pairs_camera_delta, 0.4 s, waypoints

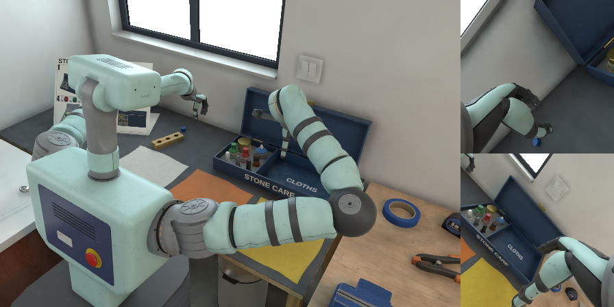R 168 -20 1016, -3 82 58, 54 -47 70, 81, tips 13 -10 103, 18 89 104, 3 90 105. L -120 -154 1465, -2 81 58, -50 49 -71, 36, tips 13 -15 105, 18 -63 105, 3 -63 106. Base. Camera 849, 3 -82 -57

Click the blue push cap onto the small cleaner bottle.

R: position x=+0 y=+0 z=+0 | L: position x=-52 y=-29 z=+45 rotation rx=+0.0 ry=-4.4 rz=-2.5 grip=+2 thumb thumb_x=+0 thumb_y=+1 thumb_z=+0 index index_x=+0 index_y=+0 index_z=+0 middle middle_x=+0 middle_y=-1 middle_z=+0
